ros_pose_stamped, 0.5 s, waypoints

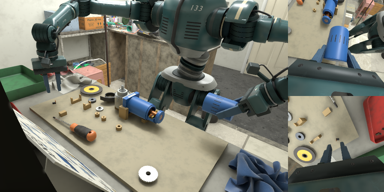R 545 -278 79, 0 0 -100, 94 -33 0, 28. L 311 301 135, 0 -71 -71, -100 -1 0, 61. Base. Camera 875 405 438, -71 -52 -47, -62 78 7
right_pose: {position: {x: 0.5448, y: -0.2784, z: 0.0795}, orientation: {x: -0.817, y: -0.577, z: 0.001, w: 0.001}}
right_gripper: {position: 0.0280}
left_pose: {position: {x: 0.3108, y: 0.3011, z: 0.1346}, orientation: {x: 0.658, y: -0.649, z: 0.270, w: 0.270}}
left_gripper: {position: 0.0612}
base: {forward: 0.0000, left: 0.0000, turn_left: 0.000}

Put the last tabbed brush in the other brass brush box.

right_pose: {position: {x: 0.5468, y: -0.2790, z: 0.0342}, orientation: {x: -0.850, y: -0.527, z: 0.001, w: 0.001}}
left_pose: {position: {x: 0.3106, y: 0.3012, z: 0.1350}, orientation: {x: 0.657, y: -0.650, z: 0.270, w: 0.270}}
left_gripper: {position: 0.0514}
base: {forward: -0.0002, left: -0.0002, turn_left: 0.000}
